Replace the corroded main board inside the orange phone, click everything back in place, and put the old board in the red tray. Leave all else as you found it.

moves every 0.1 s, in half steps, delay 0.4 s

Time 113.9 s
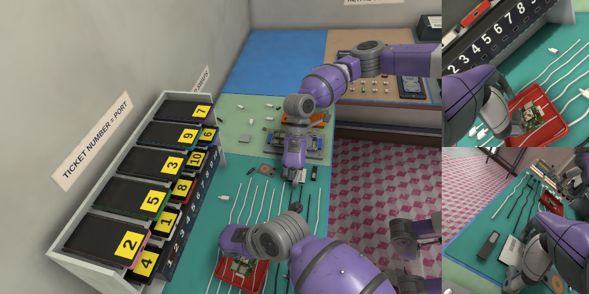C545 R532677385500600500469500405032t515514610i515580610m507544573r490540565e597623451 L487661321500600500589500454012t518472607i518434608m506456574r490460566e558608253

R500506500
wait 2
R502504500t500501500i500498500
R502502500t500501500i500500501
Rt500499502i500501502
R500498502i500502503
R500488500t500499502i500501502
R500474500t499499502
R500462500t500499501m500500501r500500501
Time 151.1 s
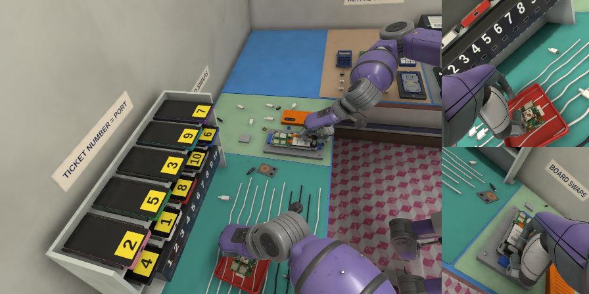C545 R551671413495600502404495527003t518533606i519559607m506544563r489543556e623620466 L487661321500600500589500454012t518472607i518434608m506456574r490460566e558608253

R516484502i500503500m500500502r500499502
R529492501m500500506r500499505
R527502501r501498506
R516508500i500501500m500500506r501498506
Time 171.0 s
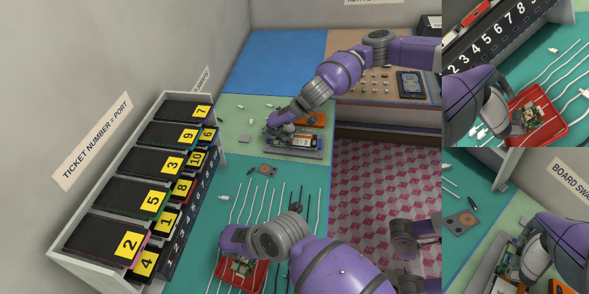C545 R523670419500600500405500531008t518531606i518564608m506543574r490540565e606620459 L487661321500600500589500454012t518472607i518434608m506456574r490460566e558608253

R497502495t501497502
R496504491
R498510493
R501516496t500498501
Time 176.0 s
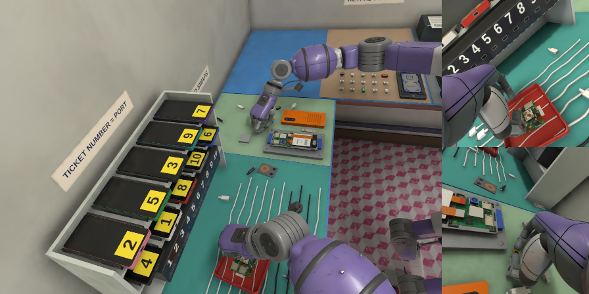C545 R513677441497600498425497434002t518534606i519558608m506543571r490540563e603623455 L487661321500600500589500454012t518472607i518434608m506456574r490460566e558608253

R508454475500484500500m500500497r500501497
R514472454500470500500
R521486433500456500500
R526498420500448500500m500501498r500501499
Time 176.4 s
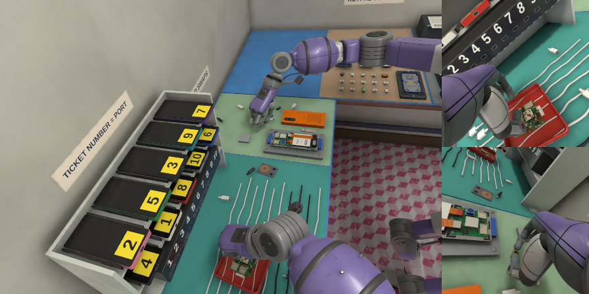C545 R513669441497600498425496434002t518534606i518557608m506543567r490541559e603619457 L487661321500600500589500454012t518472607i518434608m506456574r490460566e558608253

R527502418500446500500
R521508433498456500500
R514514454499470498500
R508524477500484498500e490506489
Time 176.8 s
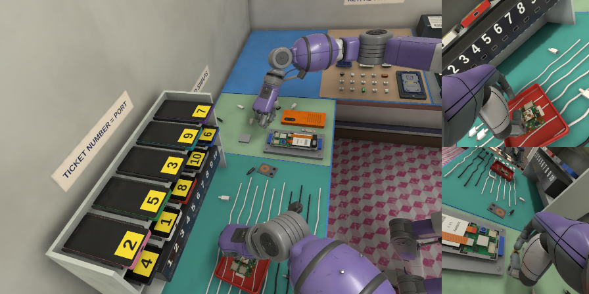C545 R516663430498600497443497418002t518534606i518557608m506543565r490542557e602617456 L487661321500600500589500454012t518472607i518434608m506456574r490460566e558608253

R502526492500494500500e497504495
R500520500
hold
hold
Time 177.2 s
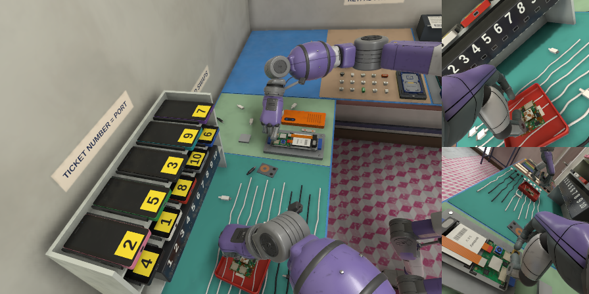C545 R520666418499600497468497405002t518534606i518557608m506544563r490542556e598620453 L487661321500600500589500454012t518472607i518434608m506456574r490460566e558608253

hold
R502504499500498500500
R504508499
R502510499500498500500
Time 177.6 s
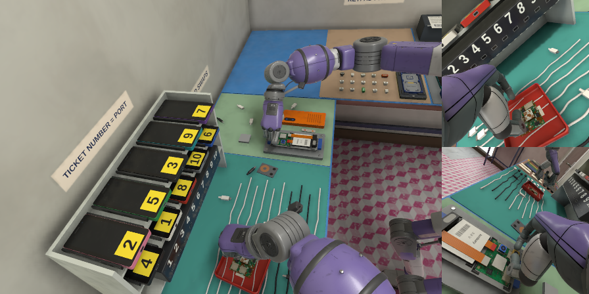C545 R520669418499600497470496405002t518534606i518557608m506544563r490542556e597620452 L487661321500600500589500454012t518472607i518434608m506456574r490460566e558608253

R500510500
hold
hold
Rt500504498i501494497r500501500
R500502500t500501499i500498499r500501500
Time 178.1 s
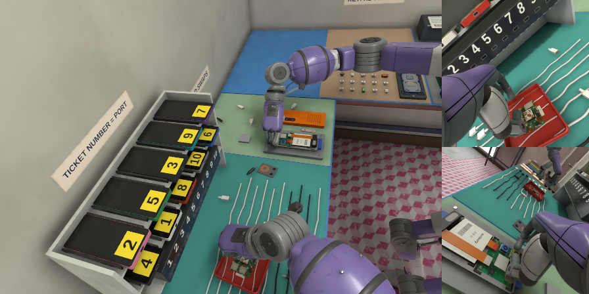C545 R521670418499600497471496404002t518534606i518557608m506544563r490542556e598621452 L487661321500600500589500454012t518472607i518434608m506456574r490460566e558608253

Rt500499500i500501500r500499500
R500500500t500498500r500499500
R500494500t500497500i500502500
R499486496502500499500t500497500i500504500m500500501
R495488486504500499500i499505500m500499504r500499503
R491496477506500500500m500500506r500499505
R492506483504500499500m500500506r500498506
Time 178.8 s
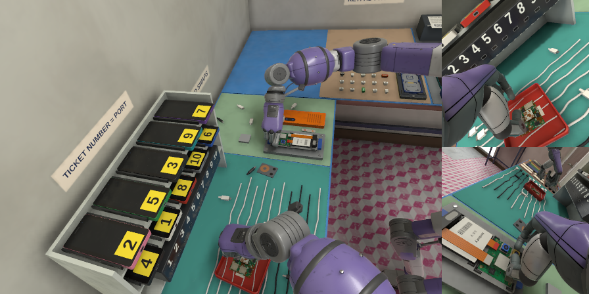C545 R521671417499600497471496404004t518532606i518558608m506544563r490542556e597621452 L487661321500600500589500454012t518472607i518434608m506456574r490460566e558608253

R496512493t500501500m500500506r500499506
R500516500m500499504
R502514500m500500502r500500503
R502516500m500500502
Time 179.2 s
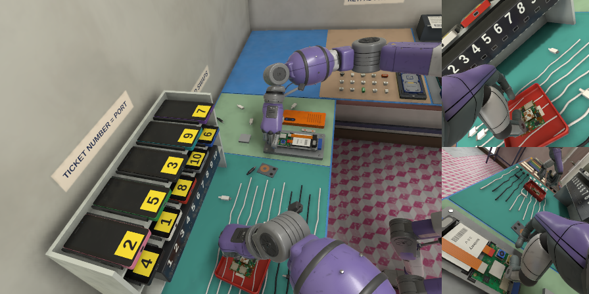C545 R520669415499600500471500404009t518530606i518563608m506544568r490541560e596620451 L487661321500600500589500454012t518472607i518434608m506456574r490460566e558608253

R502520500
Rt500499502
Rt500498503
hold
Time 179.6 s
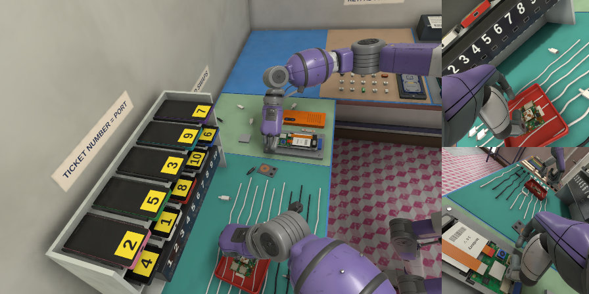C545 R519671414499600500471500404008t517531605i518564608m506543573r490540565e595621450 L487661321500600500589500454012t518472607i518434608m506456574r490460566e558608253

Rt501498504
R500514498t501495505i500502500
R500502498t501494505
R502486500t501493505
R504472516498504500500
R506464533498508500500t500498501
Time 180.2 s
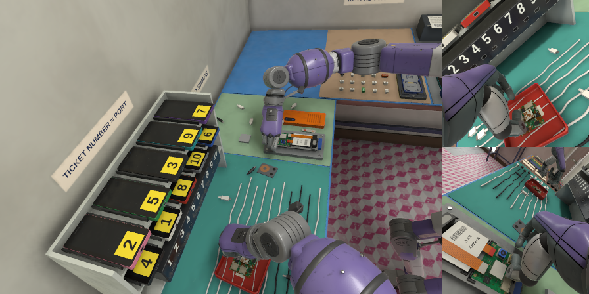C545 R520671415499600500471500404007t517532604i518564608m506543574r490540566e595621450 L488661321500600500589500454012t518472607i518434608m506456574r490460566e558608253

R511474556498516500500t500502498e527482525
R512490582500524502500e541488533
R517498603498530501500e551494536
R519500614498532501500e547492533
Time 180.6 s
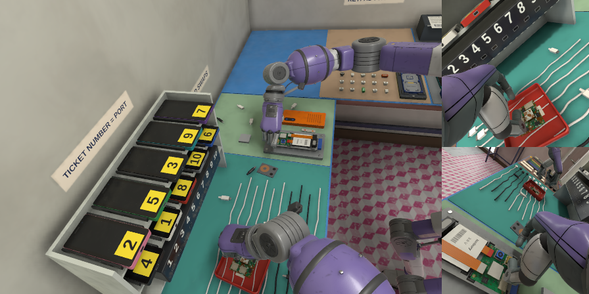C545 R520667416500600500469500405014t518525609i518566608m506543574r490540566e596620451 L487661321500600500589500454012t518472607i518434608m506456574r490460566e558608253

R520500618498532501500t499501499
R520500618500532502500
R520500616500532500500
R518500608498530500500
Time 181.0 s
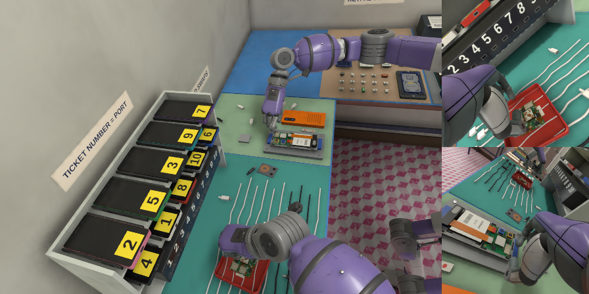C545 R522665431499600499455499410012t518527607i518566608m506543574r490540566e604618457 L487661321500600500589500454012t518472607i518434608m506456574r490460566e558608253

R514506582498524500500
R510510558500518500500
R504518532
R501524513502504500500
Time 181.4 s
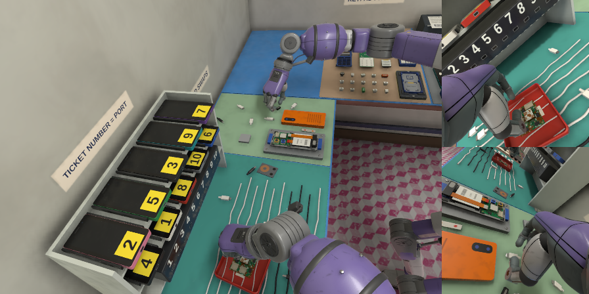C545 R527664458498600498434497425011t517528606i518566608m506543574r490540566e612616462 L487661321500600500589500454012t518472607i518434608m506456574r490460566e558608253

R500520502
hold
hold
R500500500
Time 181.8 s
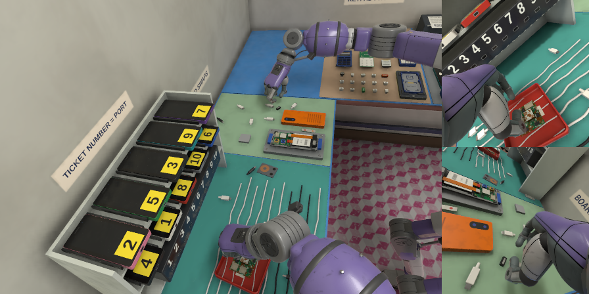C545 R529667469498600497426497432011t517528606i518566608m506543574r490540566e613617463 L487661321500600500589500454012t518472607i518434608m506456574r490460566e558608253

hold
R500506500
R502518499500502500500
R505528497500504500500
R505532497500504500500e508506502
R502528499
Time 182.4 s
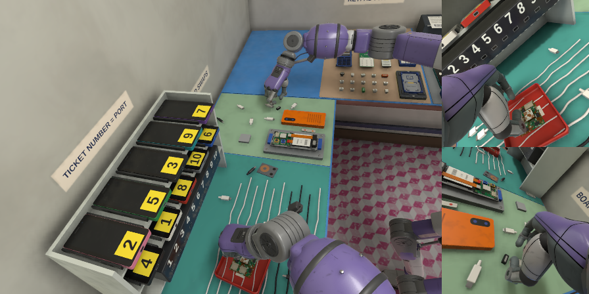C545 R529669469498600498426497433011t517528606i518566608m506543574r490540566e614618463 L487661321500600500589500454012t518472607i518434608m506456574r490460566e558608253

R500522500
R500516500
hold
hold
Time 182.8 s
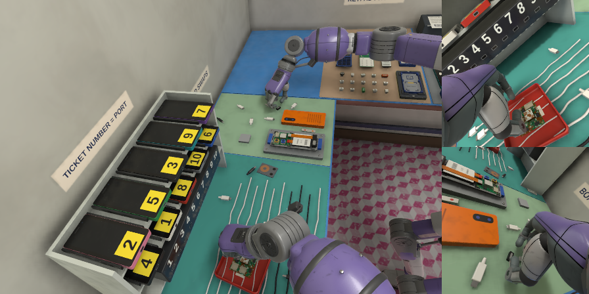C545 R530674469498600498424497435011t517528606i518566608m506543574r490540566e615620463 L487661321500600500589500454012t518472607i518434608m506456574r490460566e558608253

hold
Rt500504500i500494499
R500502500
Ri501495500
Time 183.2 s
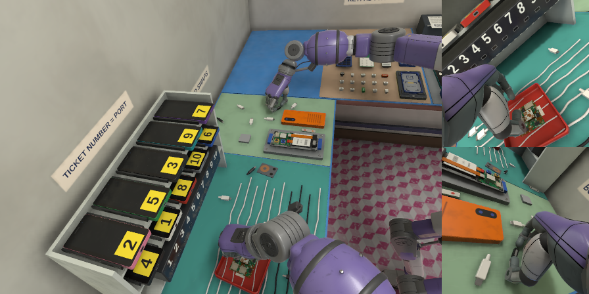C545 R530677469497600498424497435011t517528606i518566608m506543574r490540566e614621462 L487661321500600500589500454012t518472607i518434608m506456574r490460566e558608253

Rt500502500i500495500
Rt500499499i500499499
Rt501502499i501497498m500500498r500500498
Rt501505498i501495497m500500497r500500497
Rt501505498m500500497
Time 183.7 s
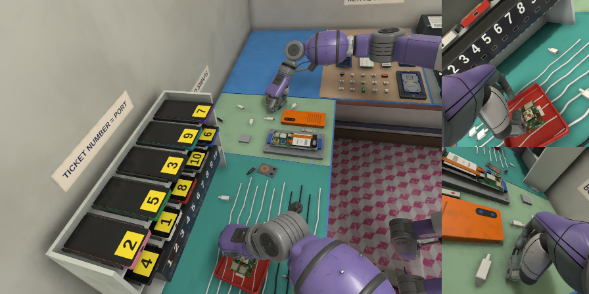C545 R530677469497600498424497435006t517531606i518561608m506543574r490540566e614621462 L487661321500600500589500454012t518472607i518434608m506456574r490460566e558608253

R500498500t500506497i501493497m500500497r500500497
R500490500m500500497r500500497
R500478500m500500497
R500458500m500500497r500501497
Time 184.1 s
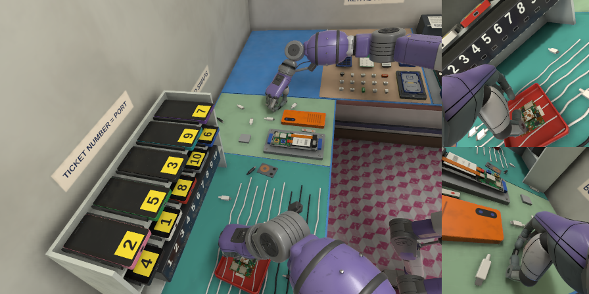C545 R530677469497600498424497435006t518531606i518560608m506543572r490540564e614621462 L487661321500600500589500454012t518472607i518434608m506456574r490460566e558608253

R499444496
R496446483500494500500m500500497r500501497
R494460466500488500500
R489476437500478500500
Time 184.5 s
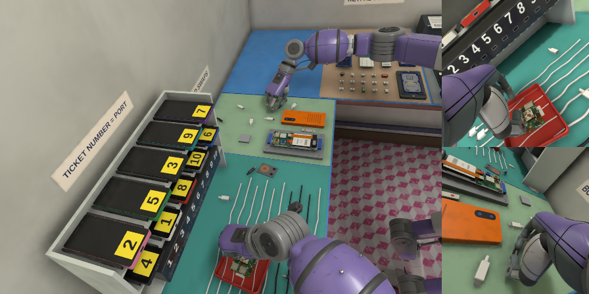C545 R529675469497600498424497435005t518532606i518561608m506543568r490540561e615620463 L487661321500600500589500454012t518472607i518434608m506456574r490460566e558608253

R485492414500468498500m500501498r500501499e474498489
R480498392500460498500e461500482
R479500385500456500500e454504476
R481500388500458500500e455508472
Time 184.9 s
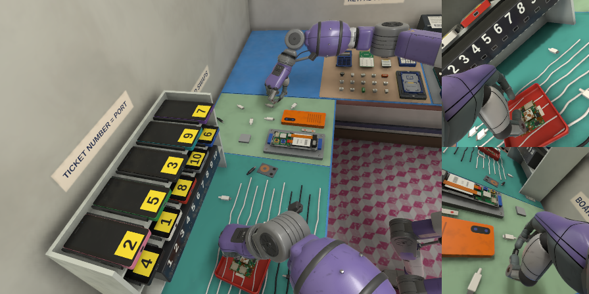C545 R529665465497600498427497432005t518532607i518561608m506543565r490541557e615616464 L487661321500600500589500454012t518472607i518434608m506456574r490460566e558608253

R481502394500460498500e451508467
R485506420500470498500e460506471
R490512442500480500500e472508479
R497524470500490500500e486510488
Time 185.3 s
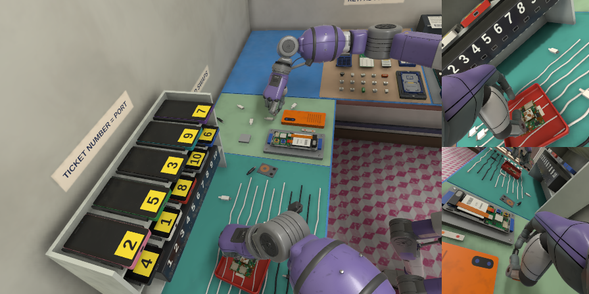C545 R525664445498600498447498415006t518532607i518561608m506544563r490542556e608616460 L487661321500600500589500454012t518472607i518434608m506456574r490460566e558608253

R499530489
R498520500
R500506500
hold
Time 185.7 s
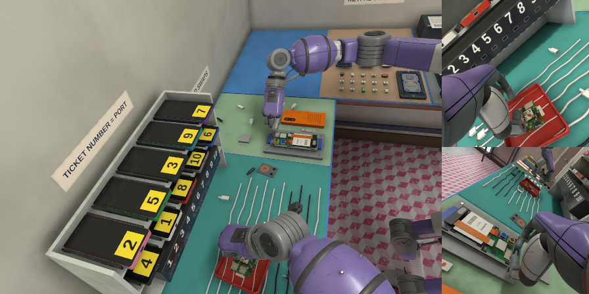C545 R522665427499600499468499405006t518532607i518561608m506544563r490542556e600618455 L487661321500600500589500454012t518472607i518434608m506456574r490460566e558608253

hold
R500506502
R501510502500502500500
R502512500
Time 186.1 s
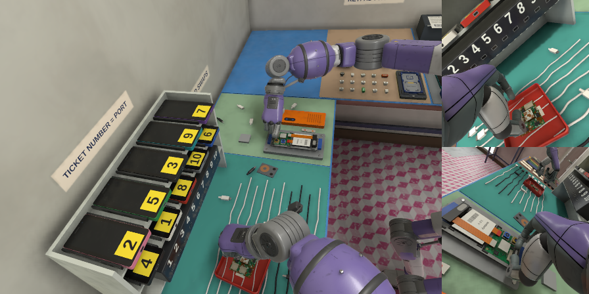C545 R522669426499600499469498405006t518532607i518561608m506544563r490542556e599619454 L487661321500600500589500454012t518472607i518434608m506456574r490460566e558608253

R502510500
hold
R500504500
hold
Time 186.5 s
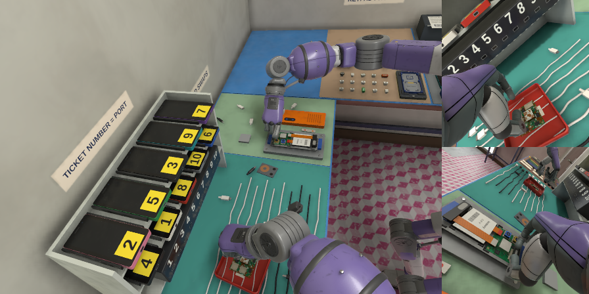C545 R522670426499600499469498405006t518532607i518561608m506544563r490542556e600620454 L487661321500600500589500454012t518472607i518434608m506456574r490460566e558608253

hold
Rt500503499i501496499
R500502500t500501500i500499500
Rt500499500i500501500
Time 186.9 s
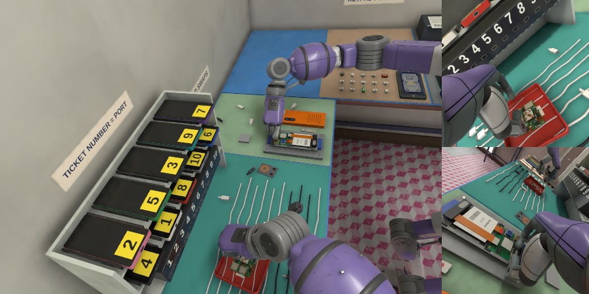C545 R522671426499600499468498405006t518532606i518561608m506544563r490542556e600621454 L487661321500600500589500454012t518472607i518434608m506456574r490460566e558608253

Rt500498500i500502500
Rt500497500
Rt500499500
Ri499502500
hold
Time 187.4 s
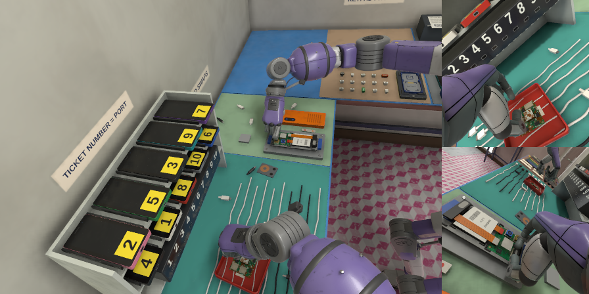C545 R522671426499600499468498405006t518532607i518561608m506544563r490542556e600621454 L487661321500600500589500454012t518472607i518434608m506456574r490460566e558608253

R500496500
R500488498i499502501
R498484493496500501500i500502501m500500502r500499501
R492490482491500502500i500501500m500499506r500499505
R493500480491500502500i500499500m500498507r500498506
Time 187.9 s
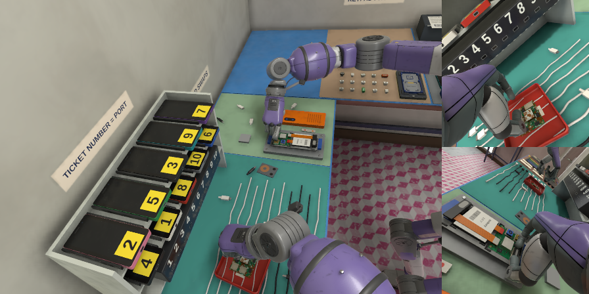C545 R522671426499600499468498405009t518530607i518563607m506544563r490542556e600621454 L487661321500600500589500454012t518472607i518434608m506456574r490460566e558608253

R495508486495500503500m500499507r500499506
R499512496i500499500m500500505r500499505
R500514500m500501503
R500516500r500500502
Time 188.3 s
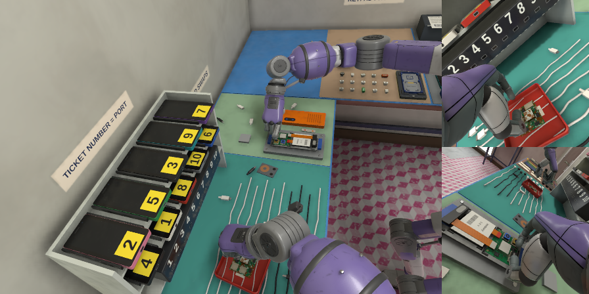C545 R522669424499600496468496405010t518530607i518565608m506544566r490541558e600620454 L487661321500600500589500454012t518472607i518434608m506456574r490460566e558608253

R500520500t499500501
R502520500
hold
Rt500498503i500501501
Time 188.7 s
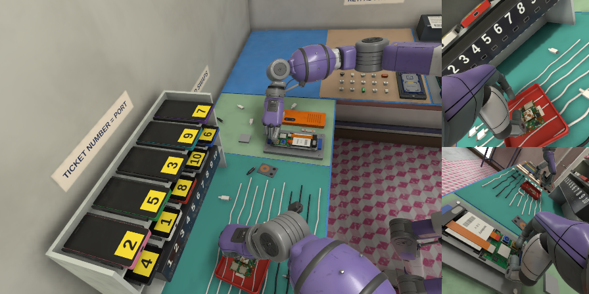C545 R521670423497600494468493405008t518530606i518564608m506543573r490540565e600622453 L487661321500600500589500454012t518472607i518434608m506456574r490460566e558608253

hold
Rt501497504
Rt501496504
Ri499501501
R502512500t501489505i499507501
R502496500t500482504i498514501m500500501
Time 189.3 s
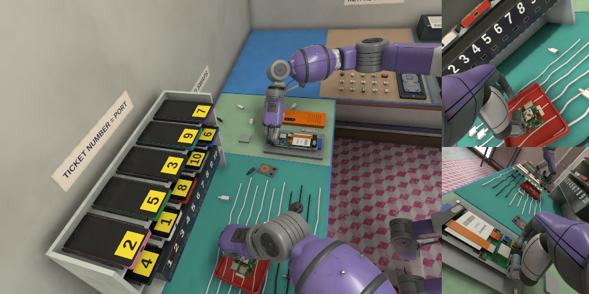C545 R521671422497600494468493405006t517532604i518563607m506543573r490540566e599622453 L487661321500600500589500454012t518472607i518434608m506456574r490460566e558608253

R499480496500502498500t500477503i498518500
R494468482500506498500t499482501i499508500
R484468457500510498500t499496499i500501500e489484495
R472482429502516499500t499505499i500497500e479488486
